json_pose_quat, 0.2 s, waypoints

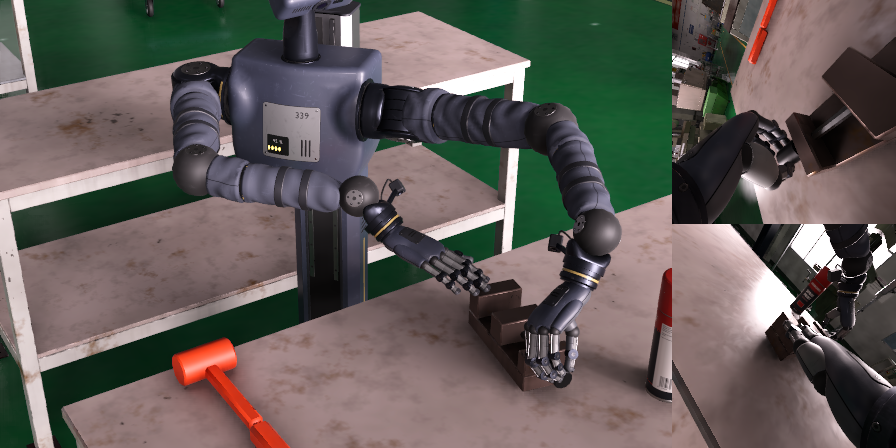R 383 371 39, 6 25 -97, 20 95 25, 30, tips 56 104 74, 27 144 97, 6 154 102, -18 145 98, -40 123 85. L 573 613 60, 20 29 -93, -67 74 9, 23, tips 12 -29 123, 21 -67 125, 4 -68 125, -13 -63 122, -28 -65 109. Camera 1954 728 1064, -83 -29 -48, -32 95 -2
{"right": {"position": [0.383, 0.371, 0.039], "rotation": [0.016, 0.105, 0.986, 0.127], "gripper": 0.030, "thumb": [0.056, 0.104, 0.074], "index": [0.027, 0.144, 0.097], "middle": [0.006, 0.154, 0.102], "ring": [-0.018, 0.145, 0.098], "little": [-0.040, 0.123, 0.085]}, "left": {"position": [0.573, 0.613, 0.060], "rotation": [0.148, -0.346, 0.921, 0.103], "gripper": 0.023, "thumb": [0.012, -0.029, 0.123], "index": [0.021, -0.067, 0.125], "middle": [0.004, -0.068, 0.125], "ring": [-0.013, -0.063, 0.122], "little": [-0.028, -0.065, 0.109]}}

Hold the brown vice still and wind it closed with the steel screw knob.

{"right": {"position": [0.385, 0.372, 0.037], "rotation": [0.020, 0.105, 0.987, 0.122], "gripper": 0.029, "index": [0.026, 0.143, 0.098], "middle": [0.007, 0.152, 0.103], "ring": [-0.018, 0.145, 0.097]}, "left": {"position": [0.574, 0.615, 0.052], "rotation": [0.183, -0.365, 0.913, -0.014], "gripper": 0.009, "thumb": [0.019, -0.058, 0.112], "index": [0.020, -0.049, 0.119], "middle": [0.004, -0.058, 0.122], "ring": [-0.013, -0.064, 0.122]}}
